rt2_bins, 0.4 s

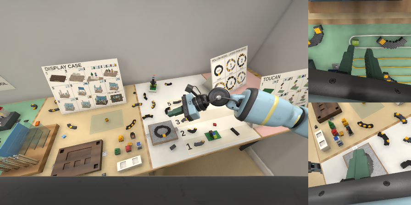R 452 -79 170, 5 79 -61, 100 -6 -1, 0. L 344 760 74, -1 0 -100, -100 -1 1, 22. Base. Head 0 48. Camera 150 0 587, 67 0 -74, 0 -100 0

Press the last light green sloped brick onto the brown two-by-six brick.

0 128 128 128 128 128 128 255 134 138 128 128 128 157 203 128 128 128 128 128
